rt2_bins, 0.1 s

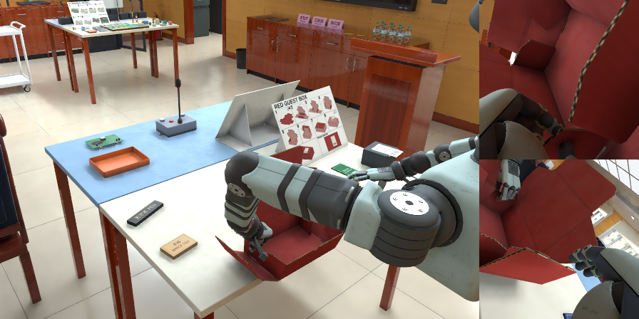R 486 -257 921, 26 30 -92, 61 69 40, 81, tips 13 -26 93, 18 105 94, 3 106 95, -11 107 92. L 549 124 828, 33 1 -94, -20 98 -6, 0, tips 15 -29 91, 16 -41 91, 5 -39 51, -8 -36 47. Base. Camera -232 752 1629, 73 -52 -45, -57 -82 2

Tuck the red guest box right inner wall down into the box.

0 128 130 115 129 127 128 0 128 124 126 128 130 126 129 129 127 128 128 128 128 128 128 128 128 128 255 128 128 128 128 128 128 128 128 128 128 128 128 128 128 128
